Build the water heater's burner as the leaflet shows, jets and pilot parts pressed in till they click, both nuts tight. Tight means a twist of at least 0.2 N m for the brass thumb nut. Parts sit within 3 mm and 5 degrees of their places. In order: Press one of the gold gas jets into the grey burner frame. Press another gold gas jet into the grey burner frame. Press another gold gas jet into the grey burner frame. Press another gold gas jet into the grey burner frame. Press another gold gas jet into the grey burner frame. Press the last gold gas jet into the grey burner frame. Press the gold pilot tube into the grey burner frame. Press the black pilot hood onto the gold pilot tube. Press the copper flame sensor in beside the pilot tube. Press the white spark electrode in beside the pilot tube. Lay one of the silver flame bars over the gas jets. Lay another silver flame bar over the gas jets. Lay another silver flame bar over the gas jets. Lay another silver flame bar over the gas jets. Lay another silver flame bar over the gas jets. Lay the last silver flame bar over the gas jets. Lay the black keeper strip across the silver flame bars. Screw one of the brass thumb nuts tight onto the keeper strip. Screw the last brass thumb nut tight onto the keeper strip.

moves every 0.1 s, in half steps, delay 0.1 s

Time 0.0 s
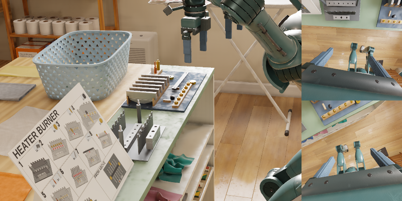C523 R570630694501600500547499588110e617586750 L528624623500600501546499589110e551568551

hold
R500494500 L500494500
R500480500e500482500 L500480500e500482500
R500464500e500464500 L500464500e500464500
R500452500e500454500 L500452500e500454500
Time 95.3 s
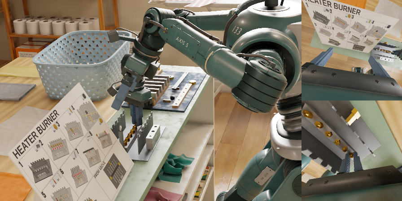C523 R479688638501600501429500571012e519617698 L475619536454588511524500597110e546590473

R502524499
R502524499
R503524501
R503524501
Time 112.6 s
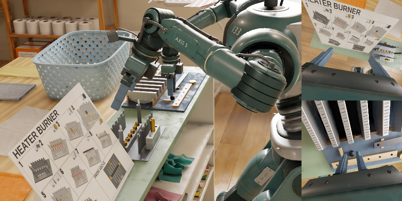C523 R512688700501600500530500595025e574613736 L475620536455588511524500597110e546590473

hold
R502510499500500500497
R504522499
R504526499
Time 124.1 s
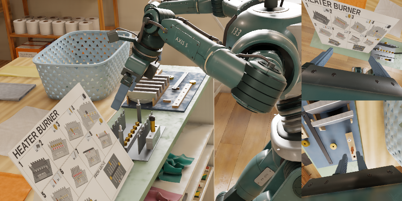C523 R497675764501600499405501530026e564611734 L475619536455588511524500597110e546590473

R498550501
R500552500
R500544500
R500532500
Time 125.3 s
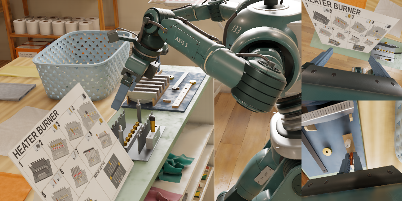C523 R496688764500600499405501530011e561615732 L475620536454588511524500597110e546590473

hold
R500496500
R500478500
R501456497
R499430485
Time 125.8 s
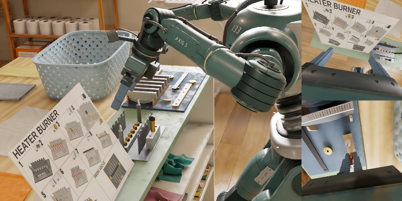C523 R496686764500600499404501530010e561614732 L475620536455588511524500597110e546590473

R498416469
R498426439
R497450412
R496472393e519486506
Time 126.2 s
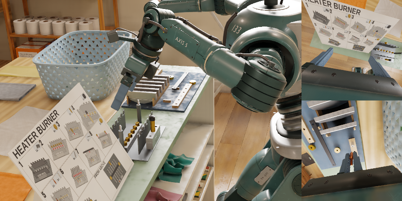C523 R496671755500600500404500530010e566609734 L475620536455588511524500597110e546590473

R495486389500498500500e512490504
R496492387e503496501
R496492387e494500500
R496492387e484498497
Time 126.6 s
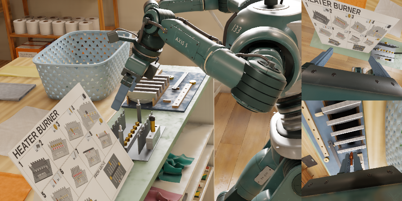C523 R495668735500600501404500529010e570607735 L475620536455588511524500597110e546590473

R496494385e474496492
R494492386e469496492
R494492386497498499500e460496489
R496492387e455498486
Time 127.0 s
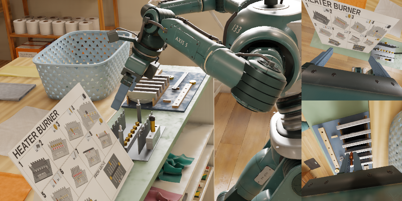C523 R494666709500600500404500529010e565607734 L475620536455588511524500597110e546590473

R496490387e449496482
R496492385e441496476
R496490385500498500500e434494470
R496492385e433494466
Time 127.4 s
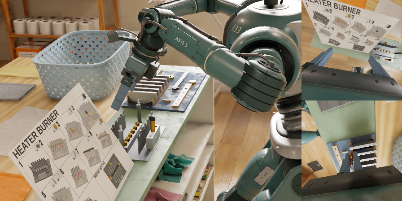C523 R493664685501600500404501528010e555606730 L475620536455588511524500597110e546590473

R496490387e431496461
R496492387e428494453
R496490387e428492447
R497490384e428492439
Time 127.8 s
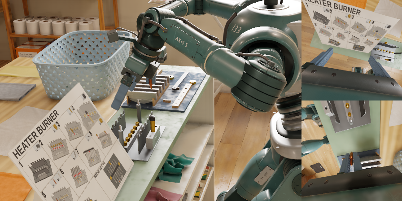C523 R493662662501600501404500527010e540605722 L475619536454588511524500597110e546590473

R497490384498498501500e429492430
R496490387
R496492387
R498492386
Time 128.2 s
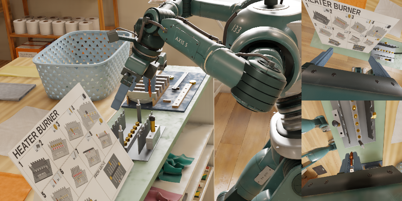C523 R492660642500600501404500527010e525603708 L475619536454588511524500597110e546590473

R499494388
R498510392500498500500
R498532403e464514417
R497564431e476530437
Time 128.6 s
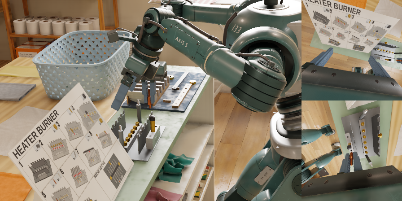C523 R491660618500600501403500526010e514603689 L475620536455588511524500597110e546590473

R499584460e488542460
R498582484e495542480
R498556494
R500532500
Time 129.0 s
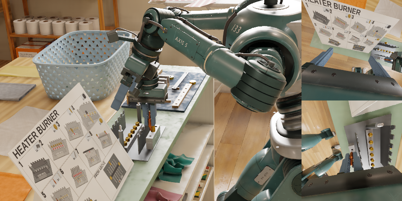C523 R491674608500600501403500526010e510610679 L475620536455588511524500597110e546590473

hold
hold
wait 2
R499502503
R499504503499498498500
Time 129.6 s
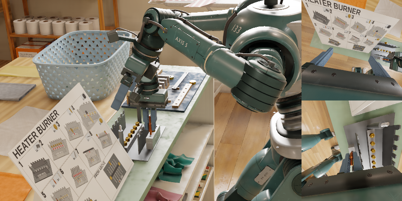C523 R491678608500600501403500526010e511612679 L475620536454588511524500597110e546590473

R499508503
R498510501
R500512500
R500512500
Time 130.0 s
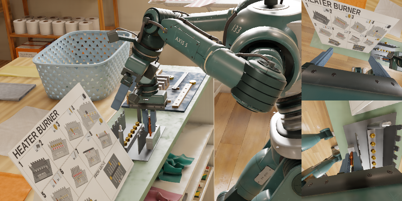C523 R491680608501600501403501525010e511613679 L475620536454588511524500597110e546590473

R500512500
R500512500
R500510500
R501508502
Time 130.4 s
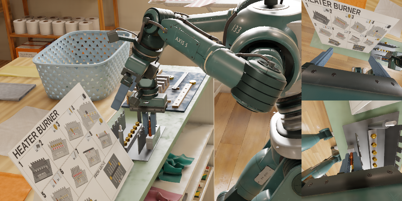C523 R491683608501600501403501525010e511615679 L475620536455588511524500597110e546590473

R501508502
R501510502
R501512502
R501516502
R501518502
R501520502
R503522501
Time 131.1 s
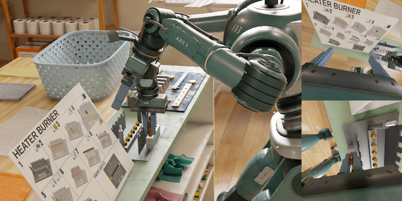C523 R491683608500600500403500525010e511615679 L475620536454588511524500597110e546590473

R500500500
hold
hold
hold
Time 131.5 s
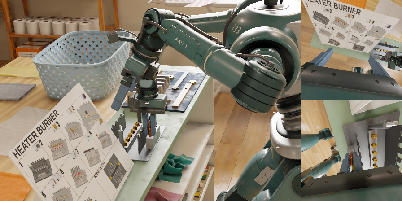C523 R491683608501600501403501525010e511616679 L475620536455588511524500597110e546590473

hold
hold
R503498501
R503496501
hold
hold
hold
R500500500500500500500
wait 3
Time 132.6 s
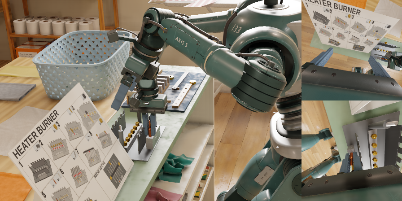C523 R491683608501600500403501525010e511616679 L475620536454588511524500597110e546590473

R500500500500500500510
R500500500500500500507
hold
hold
R501490502
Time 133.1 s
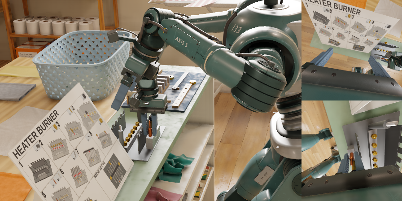C523 R491683608501600500403501525017e511616679 L475620536455588511524500597110e546590473

R503468501
R501440504
R501416510502502499500
R500412530
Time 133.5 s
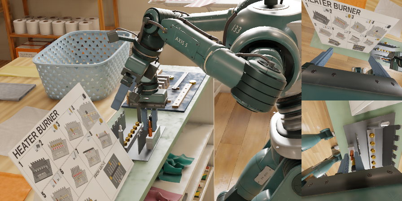C523 R491677609501600500403501525017e511613680 L475620536455588511524500597110e546590473

R502432565
R500460597e536472589
R501484612
R500496614500502500500
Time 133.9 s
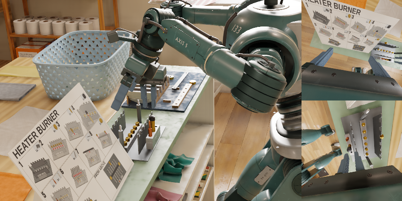C523 R491663618501600501403500526017e515605691 L475620535455588511524500597110e546590473

R501502616
R501502618
R501504618
R501504618e571500570
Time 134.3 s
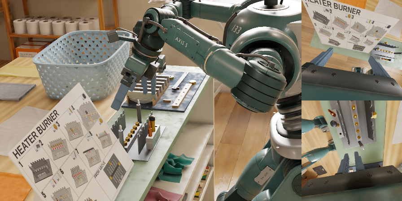C523 R491662645501600500404501527017e527605710 L475620536454588511524500597110e546590473

R499502619500502500500e572494561
R499502619
R501504618
R501502618
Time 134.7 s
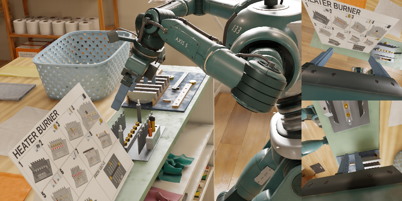C523 R492663669501600500404501527017e542605723 L475620536455588511524500597110e546590473

R503502616
R503502618502502499500
R503504616e554498521
R501502616e546498518
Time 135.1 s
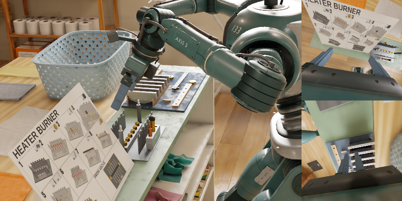C523 R492663693501600499404501528017e556607731 L475620536454588511524500597110e546590473

R501502616e541500513
R503504616e533500510
R503504618500502500500
R501502616
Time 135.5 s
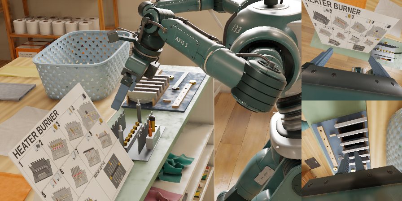C523 R492664714501600499404501528017e565606734 L475620536454588511524500597110e546590473

R503506616
R501512612
R502526608503502501500
R501538589
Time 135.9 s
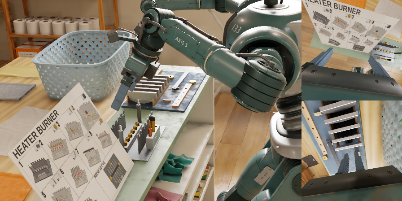C523 R493665741501600499404502529017e566607734 L475620536454588511524500597110e546590473

R500546553
R497542522
R499524504
R500506500
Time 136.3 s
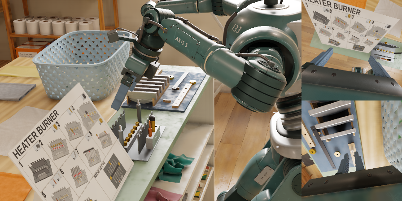C523 R493674754501600499405501530017e564610734 L475620536455588511524500597110e546590473

hold
hold
hold
R498516501500500500506e497496499
R498532501
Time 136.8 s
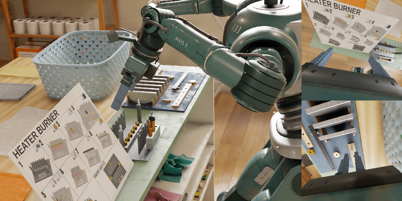C523 R493675754501600500405501530017e564610734 L475620536455588511524500597110e546590473

R499544498
R499546498
R500540500
R500528500
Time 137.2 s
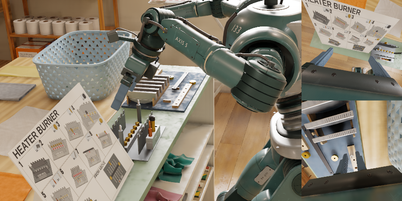C523 R493682754501600500405501530023e562612733 L475620536455588511524500597110e546590473

R500514500
hold
R500502500
hold
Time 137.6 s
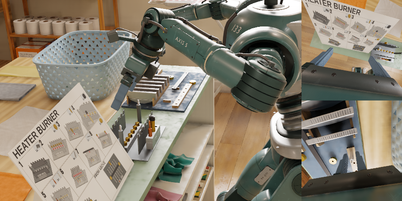C523 R493686754501600500405501530023e562613733 L475620536454588511524500597110e546590473

hold
hold
R500500500499500498476
hold
R500500500500500500500
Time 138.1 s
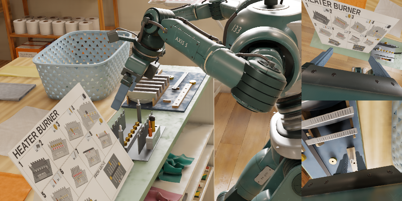C523 R493686754501600500405501530023e561613733 L475620536454588511524500597110e546590473

hold
hold
hold
R500488500
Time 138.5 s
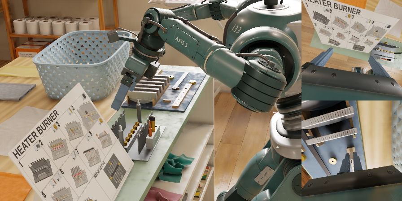C523 R493686754501600499405501530010e561613733 L475620536455588511524500597110e546590473

R502468499
R500444489
R500428470
R500428445
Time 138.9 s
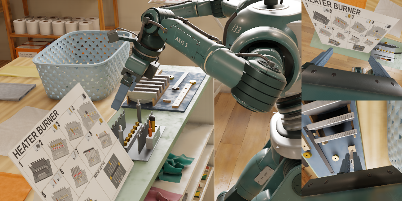C523 R493679752501600500405501530010e563612733 L475620536455588511524500597110e546590473

R501440417500498500500
R501460400
R501474389e503488503
R501486387e496490501
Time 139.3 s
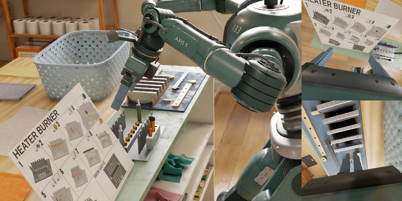C523 R493667735501600500404500529010e567608735 L475620536455588511524500597110e546590473

R501490387497498499500e485494495
R500494386e478498493
R500494386e474496492
R502494385
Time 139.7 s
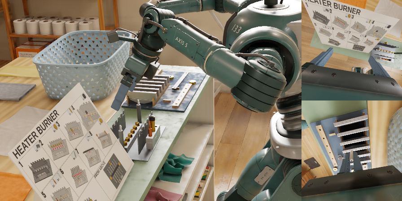C523 R493665712501600500404501528010e565607734 L475620536455588511524500597110e546590473

R503492387
R502494385500498500500
R502494385
R502494385e439492471
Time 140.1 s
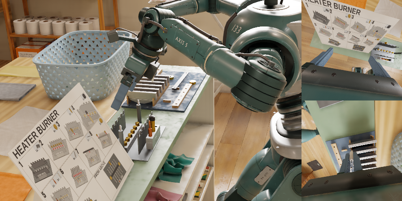C523 R494664688501600501404501528010e556606731 L475620536455588511524500597110e546590473

R502492385
R501492387
R501494387497498499500
R503494387
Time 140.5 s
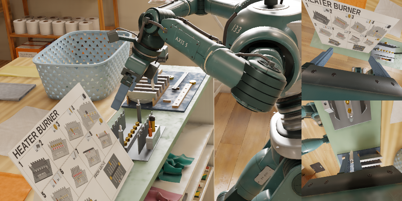C523 R494662665501600501404501527010e542605724 L475620536454588511524500597110e546590473

R503496387e429492436
R502500385500498500500
R503508387
R503526395
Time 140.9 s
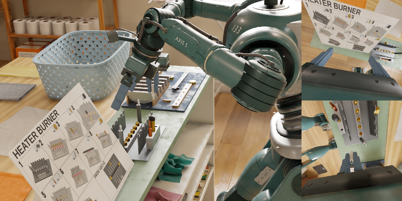C523 R495662641501600501403501526010e527604710 L475620536455588511524500597110e546590473

R501548413
R502562438
R500558470
R501542491
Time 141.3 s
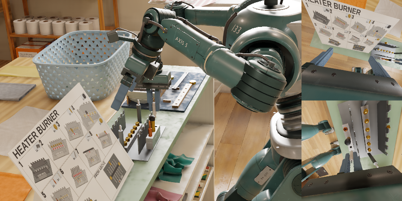C523 R495672625501600501403501526010e517609696 L475620536455588511524500597110e546590473

R499518498
R500504500
hold
hold
R500502500
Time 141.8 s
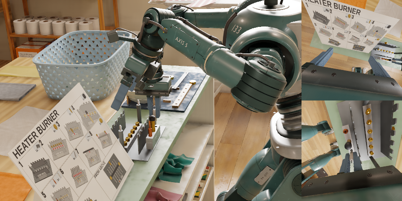C523 R495676625501600501403501526010e517612695 L475620536454588511524500597110e546590473

R502504499
R502508499
R502510499
R500512500e501500502
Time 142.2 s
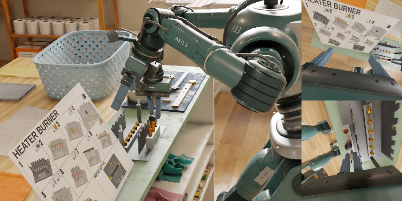C523 R495677624501600501403501526010e517613695 L475620536454588511524500597110e546590473

R500512500e501500502
R500512500e500502500
R500512500
R500510500
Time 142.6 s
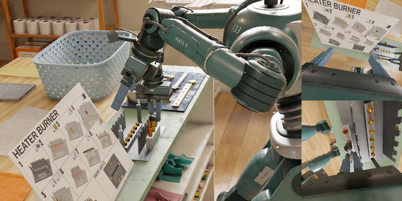C523 R495679624501600501403501526010e517613695 L475620536454588511524500597110e546590473

R500508500
R500508500 L500500500
R500506500
R501508502
R501510502
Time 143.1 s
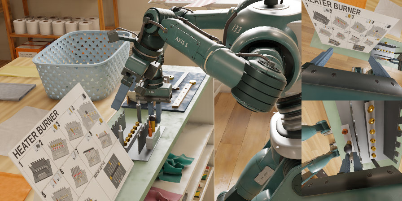C523 R495681624501600501403501526010e517614694 L475620536454588511524500597110e546590473

R501514502
R501516502
R501518502
R501520502
R501522502
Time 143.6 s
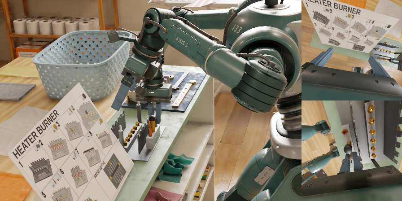C523 R495681624501600500403500526010e517614695 L475620536454588511524500597110e546590473

R500500500
hold
hold
hold
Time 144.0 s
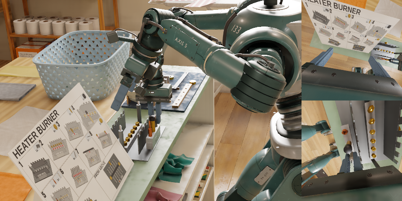C523 R495681624501600501403501526010e517615694 L475620536455588511524500597110e546590473

hold
hold
R501500502
R501498502
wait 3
R501498502500498500510
R501498502500498500507
